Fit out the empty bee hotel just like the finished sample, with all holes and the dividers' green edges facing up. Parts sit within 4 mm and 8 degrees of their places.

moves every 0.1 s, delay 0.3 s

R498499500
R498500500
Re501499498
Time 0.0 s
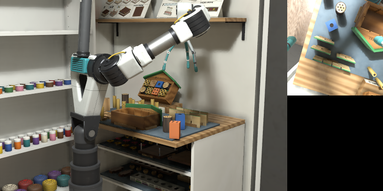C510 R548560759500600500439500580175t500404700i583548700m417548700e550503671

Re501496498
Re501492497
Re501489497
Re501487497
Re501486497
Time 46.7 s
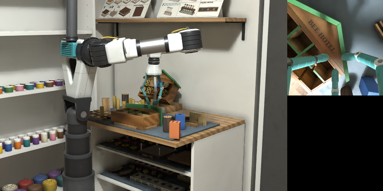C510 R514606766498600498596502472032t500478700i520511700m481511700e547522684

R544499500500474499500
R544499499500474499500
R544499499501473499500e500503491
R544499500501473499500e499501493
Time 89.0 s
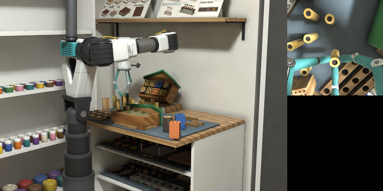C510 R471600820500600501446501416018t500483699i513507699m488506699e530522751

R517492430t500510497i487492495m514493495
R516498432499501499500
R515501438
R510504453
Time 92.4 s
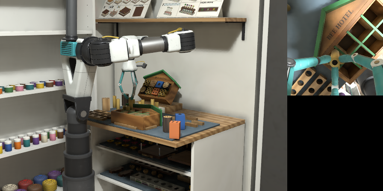C510 R480603780503600501445502416017t500484699i513507699m488506699e544524721

R499512500t500502499i497498499m503498499
Rt500499500i501500500m499500500
Rt500499500i501501500m499501500
Rt500498500i501501500m498501500
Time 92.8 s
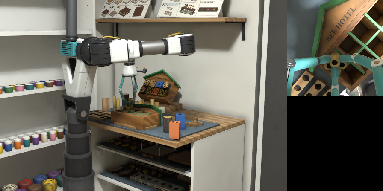C510 R481609780502600501445502416018t500484699i513507699m488506699e545528721

Rt500498500i502501500m498501500
hold
Rt500500499m497502501
Rt500501500
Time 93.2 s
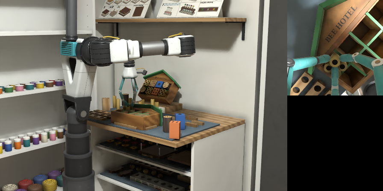C510 R481610780502600501445502416021t500481699i515509700m487507699e545529721

Rm497502501
R498498501m496502501
R498492501
R496488507
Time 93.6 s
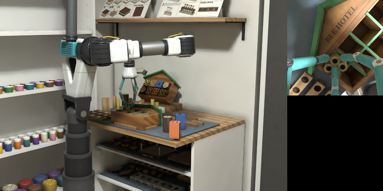C510 R481610780502600501445502416023t500481699i517509700m486508699e545529721

R492486524501500500500i500501500m498501500
R486489542502499501500t500497500i502502500m497502500
R482493559503499501500
R479496567504499502500i502501500m499501500e481500547
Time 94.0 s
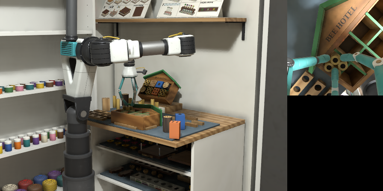C510 R480608781502600501445502416026t500481699i517509700m483509700e544527723

R478498570504500502500t500499501
R477499571504500502500
R477499571504500502500
R477499571504500502500
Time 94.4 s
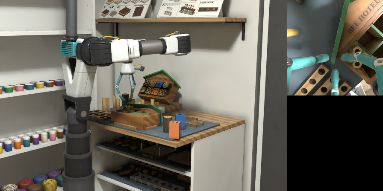C510 R475606799501600504446503416031t500478699i519511700m480511700e538527738

R478499571505500502500
R477499571505500502500
R477500572505500502500
R478500572504500502500
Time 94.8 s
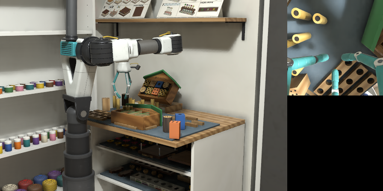C510 R468606821498600507446505416032t500478700i519511700m480511700e528529754

R478500571504500502500
R478500570505500502500
R479501567
R481503561505500501500
